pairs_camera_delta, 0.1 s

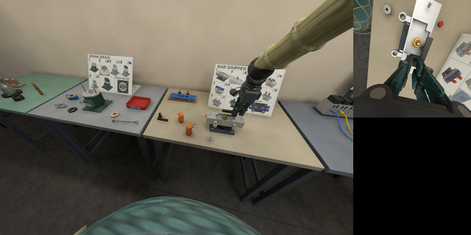R 327 -34 620, 3 66 75, 22 -73 64, 11. Base. Camera 532, 0 -74 -67

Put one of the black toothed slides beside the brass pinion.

position x=+0 y=+2 z=+0 rotation rx=+0.2 ry=+0.1 rz=+0.3 grip=-11 | base forward=+0 left=+0 turn_left=+0.0
